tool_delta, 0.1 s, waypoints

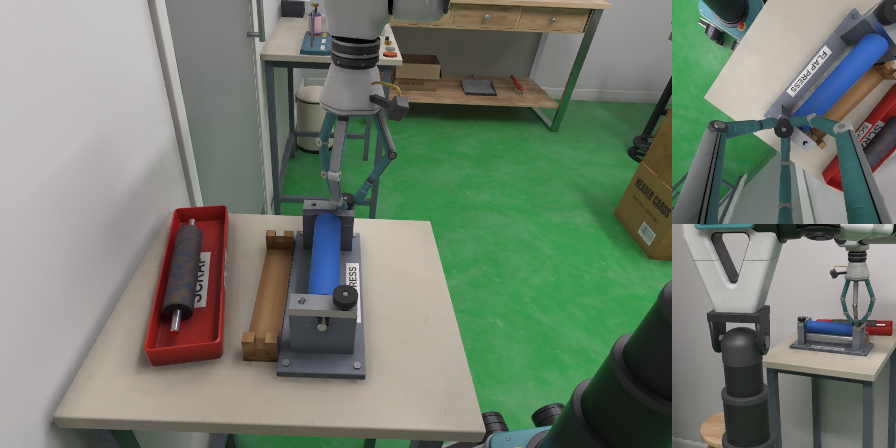R 28 360 539, 0 100 -1, -99 -1 -16, 21, tips 0 -17 197, 14 7 198, -14 11 199. Camera 468, 2 60 80, 100 -3 0

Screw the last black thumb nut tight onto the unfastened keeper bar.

R498500499501499522530t500536484i447483471m544465471
